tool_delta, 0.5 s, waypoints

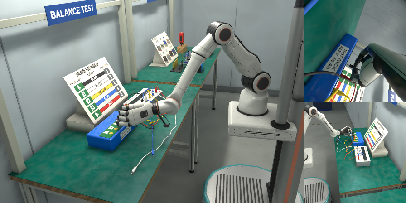R -207 639 1216, -80 21 56, -57 0 -82, 0, tips 25 54 155, 27 79 157, 9 64 89, -14 62 79, -32 60 72. Base. Camera 756, -2 42 91, 100 5 0

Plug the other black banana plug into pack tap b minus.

R504500501500500500501t501508496i501492496m500500500r499500500l500500500 B500500500
